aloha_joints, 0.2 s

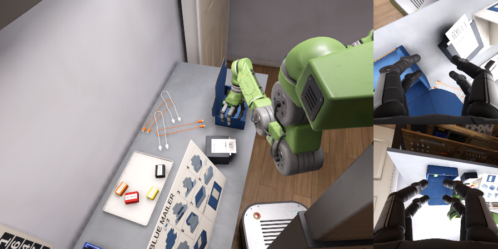R joints 15 0 69 33 98 -132 -129, 563 -135 257, 8 74 -67, -99 11 0, 28, tips 18 -22 146, 18 22 146, -18 22 146, -18 -22 146. L joints 8 -24 87 29 41 -139 -4, 405 294 133, -31 17 -93, -62 71 34, 59, tips 18 38 146, 18 -38 147, -18 -37 146, -18 37 146. Torso joints 827. Base. Camera -308 451 1036, 61 5 -79, -3 -100 -9
[0.132, -0.413, 1.513, 0.504, 0.709, -2.431, -0.074, 0.47, 0.018, 0.038, 0.146, 0.018, -0.038, 0.147, -0.018, -0.037, 0.146, -0.018, 0.037, 0.146, 0.262, 0.002, 1.204, 0.574, 1.705, -2.299, -2.246, 0.22, 0.018, -0.022, 0.146, 0.018, 0.022, 0.146, -0.018, 0.022, 0.146, -0.018, -0.022, 0.146, 0.827, 0.000, 0.000, 0.000]

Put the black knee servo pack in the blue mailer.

[0.250, -0.523, 1.551, 0.569, 0.758, -2.519, -0.118, 0.47, 0.018, 0.038, 0.146, 0.018, -0.038, 0.147, -0.018, -0.038, 0.146, -0.018, 0.038, 0.146, 0.261, 0.002, 1.200, 0.576, 1.702, -2.296, -2.248, 0.22, 0.019, -0.022, 0.146, 0.018, 0.022, 0.146, -0.018, 0.022, 0.146, -0.018, -0.022, 0.147, 0.828, 0.000, 0.000, 0.000]
